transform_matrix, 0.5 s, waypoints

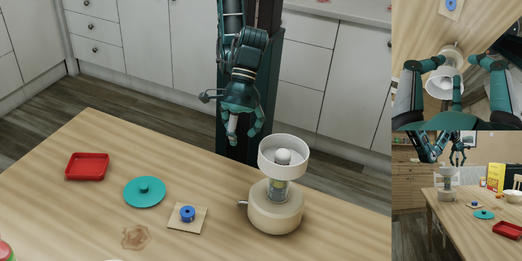R 451 267 297, 0 0 -100, -98 -18 0, 52, tips 0 -34 153, 30 17 152, -29 17 153. Camera 1231 670 1009, -64 -44 -63, -56 83 -1
matrix: 0.183 -0.983 0.004 0.451 -0.983 -0.183 0.000 0.267 0.001 -0.004 -1.000 0.297; gripper: 0.052; thumb: 0.000 -0.034 0.153; index: 0.030 0.017 0.152; middle: -0.029 0.017 0.153

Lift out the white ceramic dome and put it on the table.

matrix: 0.316 -0.949 0.001 0.413 -0.949 -0.316 -0.002 0.369 0.002 0.000 -1.000 0.293; gripper: 0.051; thumb: 0.000 -0.034 0.152; index: 0.029 0.017 0.153
